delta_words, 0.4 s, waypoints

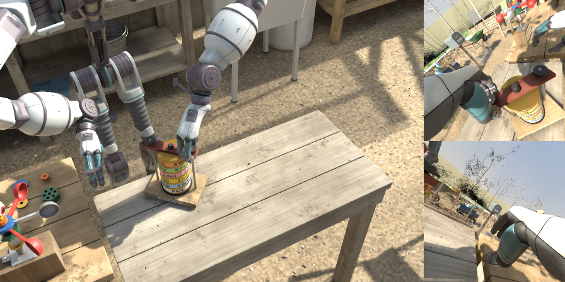R -438 1156 989, 12 80 -59, 16 -61 -78, 50, tips 21 23 153, 33 93 155, 9 93 154. L -124 1089 1043, 0 100 -1, 31 1 95, 32, tips 21 -33 153, 34 -86 155, 9 -86 154. Base. Camera 2088, -4 71 70, 100 5 0

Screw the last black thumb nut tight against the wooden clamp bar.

R away 1 open 1t500500501m500500500 L right 1 away 3 ccw 11 close 15t503479493i499513497m499512496 B500500500
